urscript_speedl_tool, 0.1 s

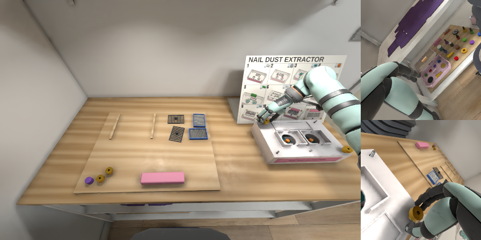R 361 429 373, -2 100 0, -98 -2 -17, 33, tips 13 17 104, 20 62 105, 6 62 105. L -332 841 -105, 0 100 0, 0 0 -100, 81, tips 13 10 103, 18 -89 104, 3 -89 105. Base. Head 0 38. Camera 1310, 0 75 66, 100 0 0

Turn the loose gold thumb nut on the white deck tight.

speedl(in_tool([-0.005, 0.005, -0.006, 0.07, 0.00, -0.39]), a=5) # right
rq_move(150) # right
set_thumb([0.000, 0.000, 0.000]) # right
set_index([0.000, 0.000, 0.000]) # right
set_middle([0.000, 0.000, 0.000]) # right
speedl(in_tool([-0.001, -0.003, 0.002, 0.00, 0.00, 0.00]), a=5) # left
rq_move(0) # left
set_thumb([0.000, 0.000, 0.000]) # left
set_index([0.000, 0.000, 0.000]) # left
set_middle([0.000, 0.000, 0.000]) # left
set_base([0.000, 0.000, 0.00])
set_head([0.00, 0.00])
